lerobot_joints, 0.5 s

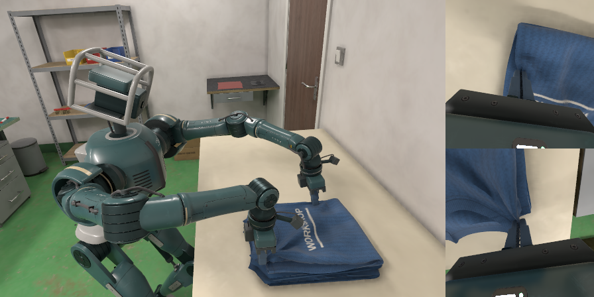R joints 111 25 -114 78 -68 80 -157, 540 -142 876, 1 0 -100, 40 -92 1, 4. L joints 101 11 -108 44 -80 81 -127, 657 153 875, 17 8 -98, 38 -92 -1, 2. Torso joints 258. Base. Camera 654 -660 1467, -33 83 -44, 94 35 -6
{"right_j1.pos": 111.2, "right_j2.pos": 25.3, "right_j3.pos": -114.5, "right_j4.pos": 78.1, "right_j5.pos": -68.3, "right_j6.pos": 79.9, "right_j7.pos": -156.5, "right_grip.pos": 4, "left_j1.pos": 101.3, "left_j2.pos": 11.2, "left_j3.pos": -108.1, "left_j4.pos": 43.5, "left_j5.pos": -79.6, "left_j6.pos": 81.4, "left_j7.pos": -126.6, "left_grip.pos": 2, "t1.pos": 257.5, "forward.pos": 0.0, "left.pos": 0.0, "turn_left.pos": 0.0}

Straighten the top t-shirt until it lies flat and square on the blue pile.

{"right_j1.pos": 110.8, "right_j2.pos": 25.6, "right_j3.pos": -114.6, "right_j4.pos": 77.8, "right_j5.pos": -68.6, "right_j6.pos": 79.8, "right_j7.pos": -157.1, "right_grip.pos": 3, "left_j1.pos": 101.3, "left_j2.pos": 11.2, "left_j3.pos": -108.1, "left_j4.pos": 43.5, "left_j5.pos": -79.6, "left_j6.pos": 81.4, "left_j7.pos": -126.6, "left_grip.pos": 1, "t1.pos": 257.5, "forward.pos": -0.1, "left.pos": 0.3, "turn_left.pos": 0.0}
